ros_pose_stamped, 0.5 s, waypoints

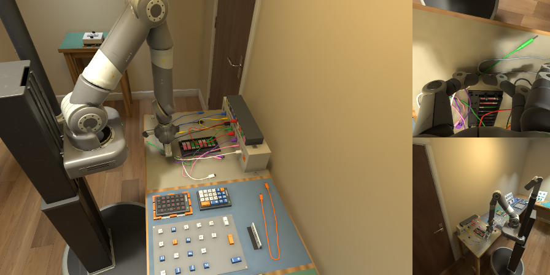R 345 102 839, 0 7 -100, 9 99 7, 6, tips 0 -17 157, 30 123 158, 0 13 158, -30 124 158. Base. Camera 150 -727 1716, 33 66 -68, 92 -39 7
pose: {position: {x: 0.3448, y: 0.1024, z: 0.8385}, orientation: {x: 0.046, y: 0.998, z: 0.035, w: 0.000}}
gripper: {position: 0.0063}
thumb: {thumb_x: 0.0000, thumb_y: -0.0171, thumb_z: 0.1567}
index: {index_x: 0.0303, index_y: 0.1234, index_z: 0.1582}
middle: {middle_x: 0.0000, middle_y: 0.0125, middle_z: 0.1583}
ring: {ring_x: -0.0303, ring_y: 0.1235, ring_z: 0.1581}
base: {forward: 0.0000, left: 0.0000, turn_left: 0.000}

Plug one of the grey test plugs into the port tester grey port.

pose: {position: {x: 0.3605, y: 0.1099, z: 0.9144}, orientation: {x: 0.033, y: 0.999, z: 0.033, w: 0.002}}
gripper: {position: 0.0084}
thumb: {thumb_x: 0.0000, thumb_y: -0.0171, thumb_z: 0.1577}
index: {index_x: 0.0303, index_y: 0.1254, index_z: 0.1562}
middle: {middle_x: 0.0000, middle_y: 0.0145, middle_z: 0.1603}
ring: {ring_x: -0.0303, ring_y: 0.1244, ring_z: 0.1576}
base: {forward: 0.0002, left: 0.0000, turn_left: 0.000}
